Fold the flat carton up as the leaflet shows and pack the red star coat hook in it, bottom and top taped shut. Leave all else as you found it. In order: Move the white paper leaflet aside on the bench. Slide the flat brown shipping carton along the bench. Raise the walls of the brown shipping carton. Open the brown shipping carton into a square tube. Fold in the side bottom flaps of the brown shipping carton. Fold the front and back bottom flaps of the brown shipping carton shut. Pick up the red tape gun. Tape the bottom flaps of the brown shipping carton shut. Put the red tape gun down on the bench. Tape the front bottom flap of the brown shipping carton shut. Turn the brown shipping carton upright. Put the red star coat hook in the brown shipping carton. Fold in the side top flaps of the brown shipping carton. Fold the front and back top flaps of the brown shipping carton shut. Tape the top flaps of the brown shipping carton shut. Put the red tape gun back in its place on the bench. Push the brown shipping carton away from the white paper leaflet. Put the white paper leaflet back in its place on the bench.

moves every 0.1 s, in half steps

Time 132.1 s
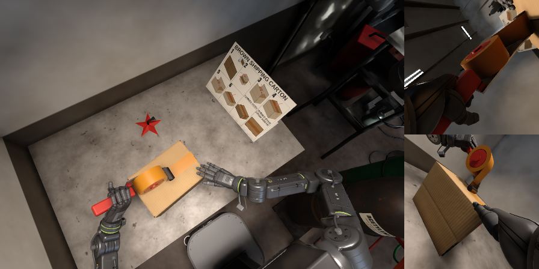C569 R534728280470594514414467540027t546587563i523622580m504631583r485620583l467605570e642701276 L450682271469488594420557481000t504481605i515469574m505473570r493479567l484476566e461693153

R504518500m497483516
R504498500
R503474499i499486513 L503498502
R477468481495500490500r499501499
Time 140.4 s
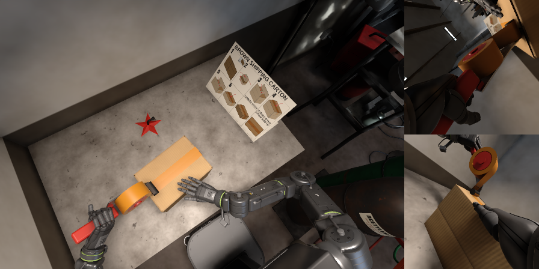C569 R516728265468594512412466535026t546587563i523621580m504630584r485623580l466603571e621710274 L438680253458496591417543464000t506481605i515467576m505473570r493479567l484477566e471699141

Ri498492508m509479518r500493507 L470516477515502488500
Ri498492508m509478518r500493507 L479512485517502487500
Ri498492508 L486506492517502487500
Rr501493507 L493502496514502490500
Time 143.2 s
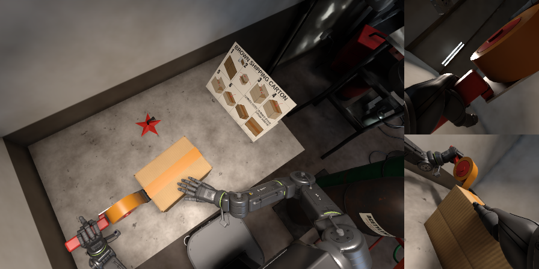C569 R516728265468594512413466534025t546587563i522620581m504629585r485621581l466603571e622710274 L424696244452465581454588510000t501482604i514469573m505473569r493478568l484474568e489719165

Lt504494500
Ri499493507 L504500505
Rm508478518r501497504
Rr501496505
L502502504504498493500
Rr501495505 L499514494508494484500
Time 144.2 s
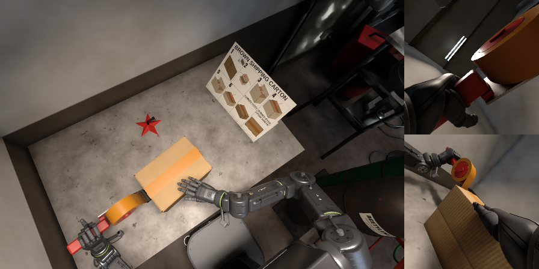C569 R516728265468594513413465534025t546587563i522620581m504629585r485621582l466603571e622710274 L423699241446467578462592512000t502482604i514469573m505473569r493478568l484473569e493721165

L500476500508498486500
Ri499494507 L499480502
Rr501495505 L501482503505498492500
Rr501496504 L504466505496498502500
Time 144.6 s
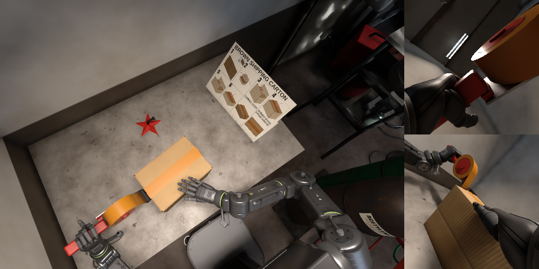C569 R516728265468594513413465534025t546587563i522621582m504629585r485622582l466603571e622710274 L422696241445468577464592513000t502482604i514469573m505473569r493478568l484473569e493721164

Ri500494506 L507438507486498515500
Rr501496505 L510408511478498524500
Rm507477517 L514394511473498528500
Rr500495505 L514396511477498526500
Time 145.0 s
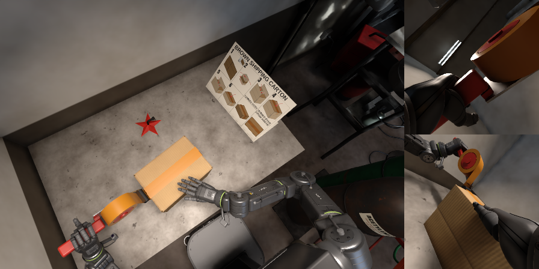C569 R516728266468594512413465534025t546587563i523621581m504629585r486622582l466603571e622710274 L424684242449470580452588503000t503480604i514469573m505473569r493479567l484474568e488718159

Ri499494507r500496505 L514406508480498521500
Rr500496504 L513416510485500517500
Ri499494506m507477518 L511422509487500513500
Ri498491509 L513420510487500513500
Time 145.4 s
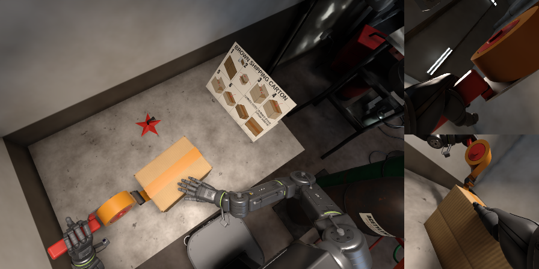C569 R516728265468594512413465534025t546587563i523621582m504629585r486622582l466603571e622710274 L426669244452472583442581494000t503480604i514469573m505473569r493479567l484474568e482713153

Ri499494506m507476518 L513414510487500513500t501496500
Ri499493506m507477518r500495505 L514410511487500513500
L514412511487500513500
Ri499494506m506477518 L510434506
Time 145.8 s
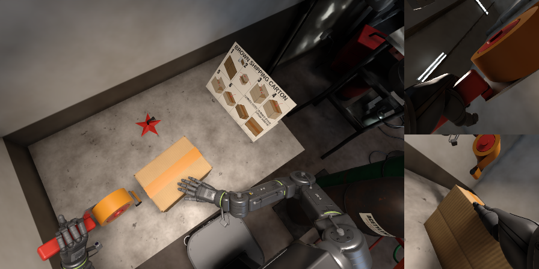C569 R516728265468594512413465534025t546587563i523620581m504629585r485622582l466603571e621710274 L429655246454475585435575487000t503480604i514469573m505473569r493479567l484474568e474706149

Ri499493507r499495505 L505464503495500504500
L502486501
Ri499494507
Ri499493507
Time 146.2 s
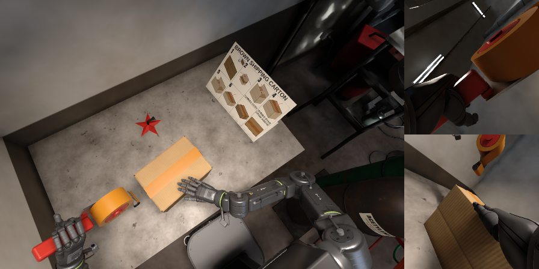C569 R516728265468594513413466534025t546587563i522621581m504629585r485622582l466603571e621710274 L430650247455476586433573485000t503480604i514469573m505473569r493479567l484474568e471702148

Ri499494507m507476519
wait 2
L496502500
Ri499493507r500496505 L494502499
hold
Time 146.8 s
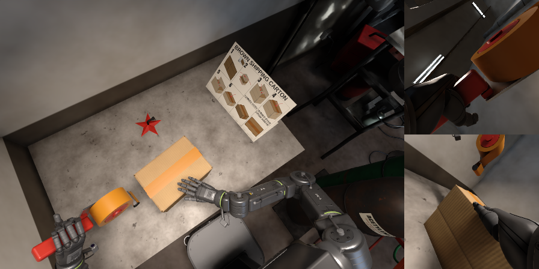C569 R516728265468594512413465534025t546587563i522620582m504629585r485622582l466603571e621710274 L429650246455476586433573485000t503480604i514469573m505473569r493479567l484474568e471703148

L498500499500500496500
Ri499494506r500496504
Ri499494505r500495505
Rr500495504
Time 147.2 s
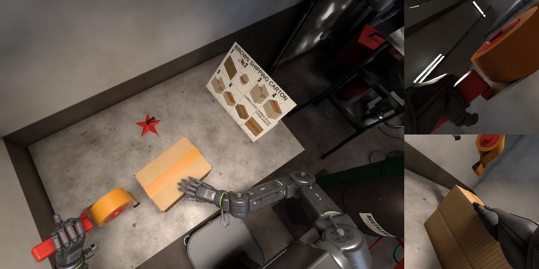C569 R516728265468594513413465534025t546587563i522620581m504629585r485622582l466603571e622710274 L429650246455476586433573485000t503480604i514469573m505473569r493479567l484474568e471703148

R499518497r500496504 L497490498501496494500
R502500497 L492468495499488483500
R502474497m506476518r500495505 L485446491499478471500
R499440497r500496504 L479436485497472463500
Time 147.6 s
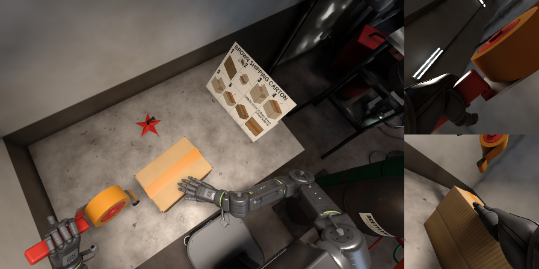C569 R516725265470595511412468534019t546587563i522616585m505623592r485618586l466603571e621709275 L427645246446481582442579480000t503480604i514469573m505473569r493479567l484474568e471702147

R500424496m505478515r500500501 L473440479498468461500
R502440497i501504497m503484510r500503497 L466454472498468461500
R505466496i501505495m498506497r500504496 L461476469497468463500
Ri501505496m495518488 L461504469497468463500
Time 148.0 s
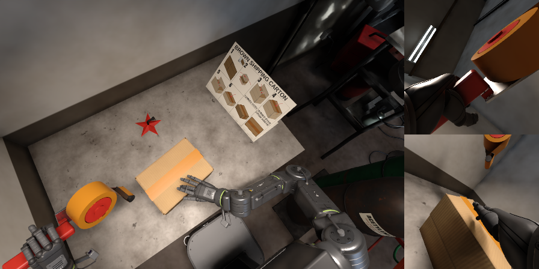C569 R516716265474596510410472534014t546587563i522619583m508609602r485621583l466603571e615706279 L420639241430496572464588470000t503480604i514469573m505473569r493479567l484474568e469700146

Rm495518487 L466530474495468462500
Ri500501499m496512490 L476550482496468460500
Rm498508492 L483562489496468460500
Ri500501498m499506494 L492570495495468462500
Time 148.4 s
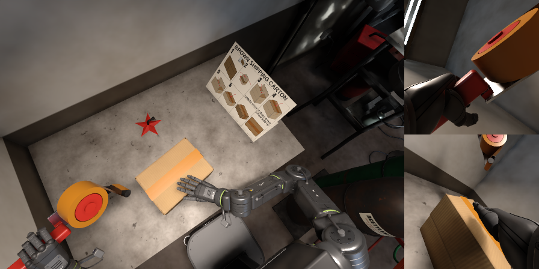C569 R516716265474596510410472534023t546587563i522619584m504626589r485622582l466603571e615706279 L415649238420514558489592463000t503480604i514469573m505473570r493479567l484474568e473704147

Ri500502498m500504496 L498574499495468462500
L500576500494468461500
L502576501495468459500
Ri500502498 L502578501495468459500e542540557
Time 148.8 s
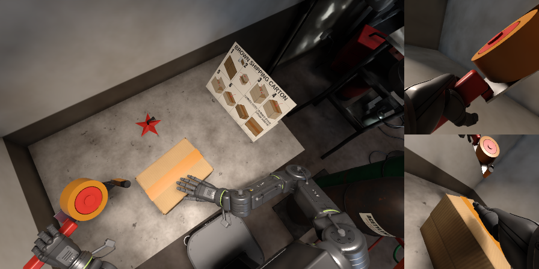C569 R516716265474596510410472534025t546587563i522621581m504629586r485622582l466603571e615706279 L414662237415533542516590460000t503480604i514469573m505473570r493479567l484474568e481713155

L502580501495470459500e542536557
L501582503494470461500e542532557
L501584503494470461500e543530560
L501586503494470461500e541526559
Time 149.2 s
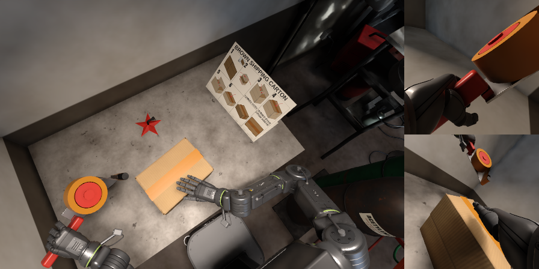C569 R516716265474596510410472534025t546587563i522621581m504629586r485622582l466603571e615706279 L413676237418551527539584461000t503480604i514469574m505473570r493479567l484474568e488718164

L501588503495472459500
R503498499 L499592502495472459500
L497596501498472458500
L497602501498472458500
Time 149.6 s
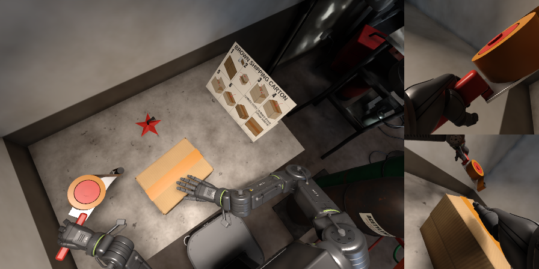C569 R516716265474596510410472534025t546587563i522621581m504629586r485622582l466603571e615706279 L412695237430571511565569468000t503480604i514469574m505473570r493479567l483474568e494722173

L497606501498474458500e519506538
L497608501498474458500e504500524
L496612500498474458500e501498522
L494618499499474457500i500500498e506498532
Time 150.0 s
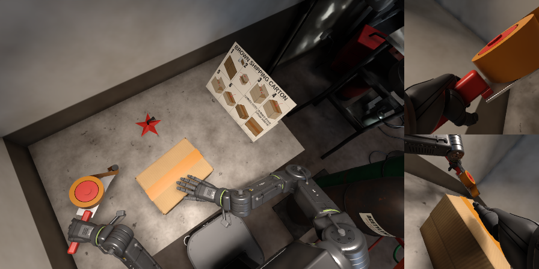C569 R516716265474596510410472534025t546587563i522621581m504629586r485622582l466603571e615706279 L412714237448585500583551478000t503480604i514469574m505473570r493479567l483474568e497722178

L493622500500474458500e509498539
L496626500500474458500i499499498
L496628500502476459500t501497500i499499498
L494630499504476460500
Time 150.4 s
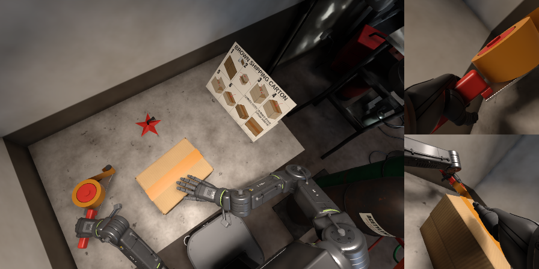C569 R516716265474596510410472534025t546587563i522621581m504629586r485622582l466603571e615706279 L411737237470595492595529491000t503479604i514468574m504473570r493479567l483475568e498722185

L496614500505478465500
L498572499
hold
L503502499504498498500t500499500
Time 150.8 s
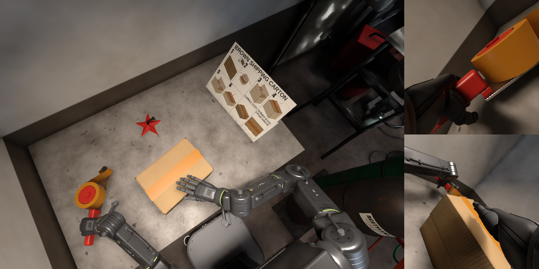C569 R516716265474596510410472534025t546587563i522621581m504629586r485622582l466603571e615706279 L411750237483598491599517499000t504478604i514467574m504472570r493479567l483475568e497720190

hold
hold
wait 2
L504494498
L504492498
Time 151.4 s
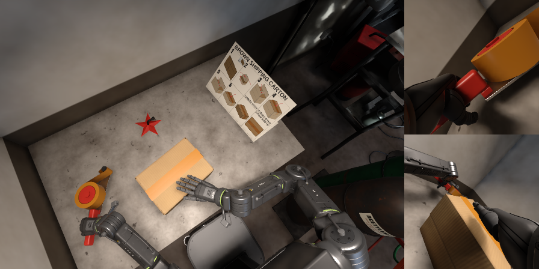C569 R516716265474596510410472534025t546587563i522621581m504629586r485622582l466603571e615706279 L411749237483598491599517499000t504479604i514467574m504472570r493479567l483475568e497720190

L504492498
R503498499
L503494499503500502500
hold
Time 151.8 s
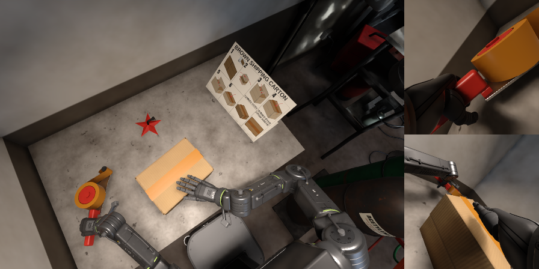C569 R516716265474596510410472534025t546587563i522621581m504629586r485622582l466603571e615706279 L411749237483598491599517499000t504479604i514467574m504472570r493479567l483475568e497720190

hold
L501524503508510505500e499506476
L500550504513516510500e490508451
L498562503513516510500e483506445
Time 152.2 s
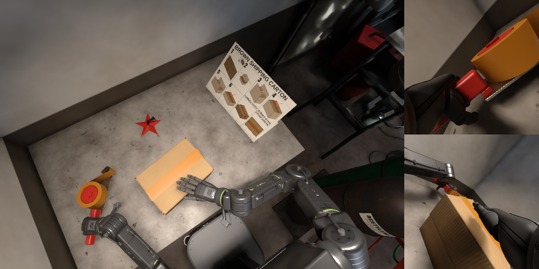C569 R516716265474596510410472534025t546587563i522621581m504629586r485622582l466603571e615706279 L410754238480598495598520495000t504479604i514467574m504472570r493479567l483475568e497721187

L500552500e479500454
L501536498e484498473
L503522499
hold
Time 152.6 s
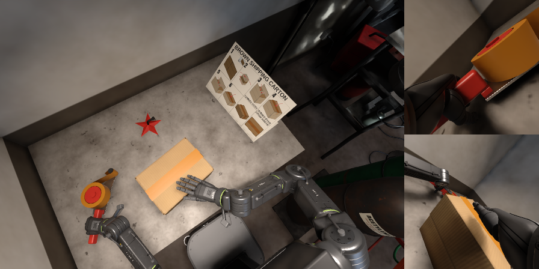C569 R516716265474596510410472534025t546587563i522621581m504629586r485622582l466603571e615706279 L410761238478597498597522493000t504479604i514467574m504472570r493479567l483475568e494721181

hold
L502496497
hold
hold
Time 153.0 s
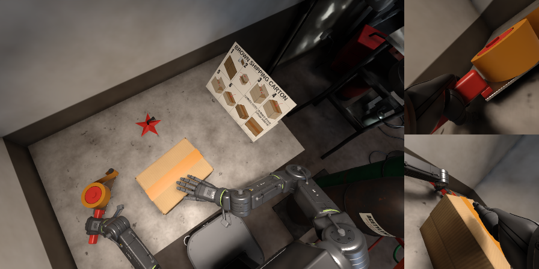C569 R516716265474596510410472534025t546587563i522621581m504629586r485622582l466603571e615706279 L410761238478597498597522493000t504479604i514467574m504472570r493479567l483475568e494721181

hold
L503498499502500501500t500499500i500500499m500500498r500500498l502501498
Lt500499500i500499500m500501500r500501500l500501500
Lt500501500m500499500r500499500l500499500
Lt500502500i500499500m500499500r500499500l500499500
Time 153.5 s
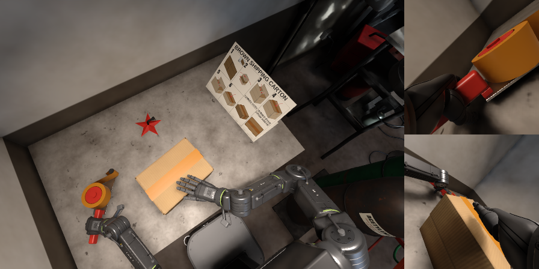C569 R516716265474596510410472534025t546587563i522621581m504629586r485622582l466603571e615706279 L410761238477597497597522492000t504479604i514467575m504472572r493479568l482475569e494721181

Lt500503500i501499500m500498500r500498501l500499500
Lt500504500i501498502m500497502r499497503l500498502
Lt504510500i506484521m500478522r498477522l499476519
Lt506515500i506465528m499458529r497456530l499457522
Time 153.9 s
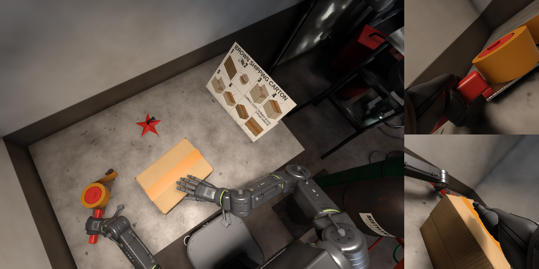C569 R516716265474596510410472534025t546587563i522621581m504629586r485622582l466603571e615706279 L410761238477597497597522492002t504482604i515465578m504470575r492476571l480472572e494721181

Li499451522m499451525r498452526l496449513
Lt505508500i498474509m499471511r499463511l495468502
Lt503504500i497491501m500489503r500485502l498488498
Lt504503500m500501501r500496501l500500501
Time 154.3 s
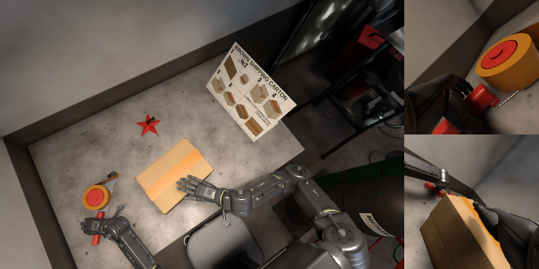C569 R516716265474596510410472534025t546587563i522621581m504629586r485622582l466603571e615706279 L410761238477597499597522493058t510495604i518425605m503424604r490424601l476422591e495721181

L501494498t504503500m500501501l501501501
L503482499t504503500i500499500
L501460498
L501434498t500500501
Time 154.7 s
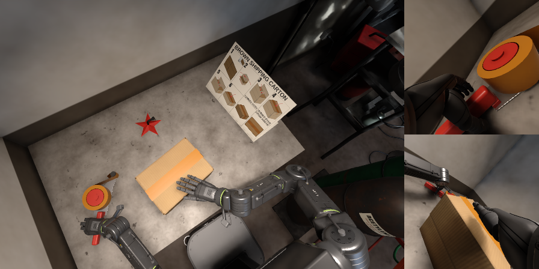C569 R516716265474596510410472534025t546587563i522621581m504629586r485622582l466603571e615706279 L410760238477597499597522493060t514498604i518425605m503425605r490425602l477424591e494721180

L501410498t499499500
L501392498
L501404498t499499500
L503438499
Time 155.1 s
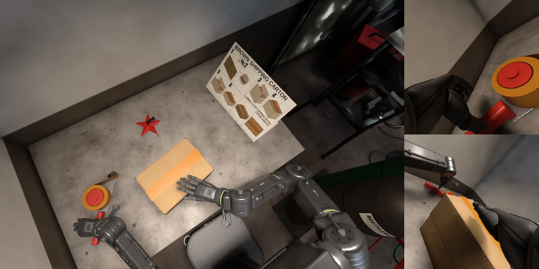C569 R516716265474596510410472534025t546587563i522621581m504629586r485622582l466603571e615706279 L410743238477597499597523493060t513497604i518425605m503425605r490425602l477425592e493720181

L503472499
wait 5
L503500499
hold
hold
Lt504498500i500497500m500499500
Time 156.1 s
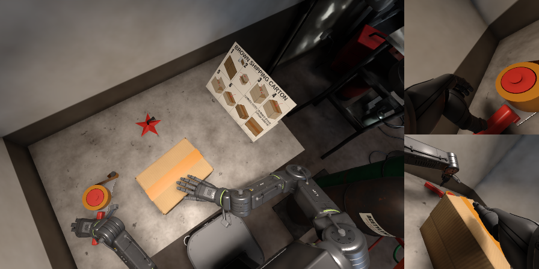C569 R516716265474596510410472534025t546587563i522621581m504629586r485622582l466603571e615706279 L410740238477597499597522493060t513497605i518425605m503425605r490425602l477425592e492720181

Lt526483499i500490498m500491501r500496500l499498499
Lt544462489i502474492m500474498r499486499l497494498
L501498498t543442473i504463482m500461491r498473494l493483491
Lt517435462i503470483m500461484r496460482l491477485
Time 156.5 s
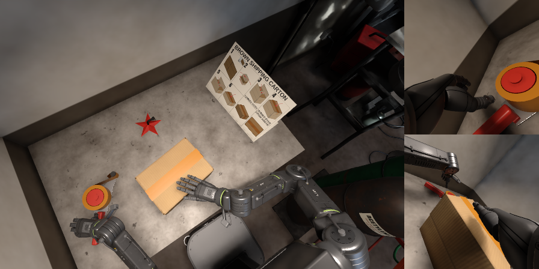C569 R516716265474596510410472534025t546587563i522621581m504629586r485622582l466603571e615706279 L410740238477597499597522493052t555466597i520400598m503401604r489411602l475419590e492720181

Lt491447465i502483487m500471483r497469482l491476480
Lt484469479i501494494m500486490l495486487
Lt490488492i501494494m500493493r499494493
Lt495496498l499497497
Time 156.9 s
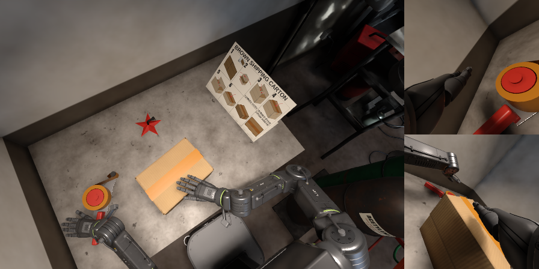C569 R516716265474596510410472534025t546587563i522621581m504629586r485622582l466603571e615706279 L410740238477597499597522493024t550415563i522383585m503373588r486381584l467399575e492720181

R503488499493500500500 L517496499507502500500t497499501
R503470502482500503500e499484516 L545494500521508497500t498499500
R506456509469502504500e506472528 L569490498532512494500l500498498
R511450516464502506500e518456539 L582488497540516492500l500499498e556524440
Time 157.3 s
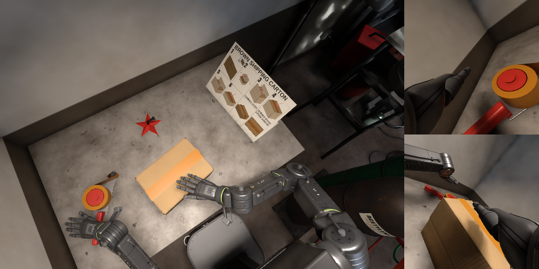C569 R516712265473596502410474536025t546587563i522621581m504629586r485622582l466603571e615704281 L416739238479597508597522491025t547413562i523379581m503371585r485379582l467398573e497722178

R517454525461500506500e532452539 L584488498541516490500t499500500e542516425
R523460535460498508500 L583490500542516489500l499499498e538510424
R527470543460498508500 L577492501542516486500e538508432
R532478548460498511500 L574492501541518483500
